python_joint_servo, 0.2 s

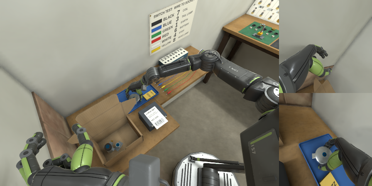R joints 82 49 -93 75 76 -42 41, 633 -289 23, 3 26 -97, 100 -7 1, 65, tips 15 5 125, 24 86 125, 6 85 125, -9 40 61, -20 39 55. L joints 87 31 -37 99 32 -76 105, 603 127 512, 70 -67 -26, -72 -66 -24, 46, tips 15 -16 124, 24 -77 125, 6 -77 125, -10 -40 66, -21 -39 60. Torso joints 380. Base. Camera 417 166 758, 21 -55 -81, -96 -27 -7
right.servo_j([1.433, 0.851, -1.622, 1.301, 1.319, -0.730, 0.719])
right.gripper.move(0.065)
right.move_thumb(0.015, 0.005, 0.125)
right.move_index(0.024, 0.086, 0.125)
right.move_middle(0.006, 0.085, 0.125)
right.move_ring(-0.009, 0.040, 0.061)
right.move_little(-0.020, 0.039, 0.055)
left.servo_j([1.515, 0.539, -0.647, 1.720, 0.553, -1.320, 1.829])
left.gripper.move(0.046)
left.move_thumb(0.015, -0.016, 0.124)
left.move_index(0.024, -0.077, 0.125)
left.move_middle(0.006, -0.077, 0.125)
left.move_ring(-0.010, -0.040, 0.066)
left.move_little(-0.021, -0.039, 0.060)
torso.move(0.380)
base.move(0.000, 0.000, 0.000)

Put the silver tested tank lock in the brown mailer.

right.servo_j([1.435, 0.849, -1.620, 1.298, 1.322, -0.732, 0.716])
right.gripper.move(0.050)
right.move_thumb(0.016, 0.031, 0.123)
right.move_index(0.023, 0.072, 0.124)
right.move_middle(0.006, 0.073, 0.123)
right.move_ring(-0.010, 0.040, 0.059)
right.move_little(-0.020, 0.039, 0.054)
left.move_middle(0.006, -0.078, 0.125)
left.move_little(-0.021, -0.039, 0.059)
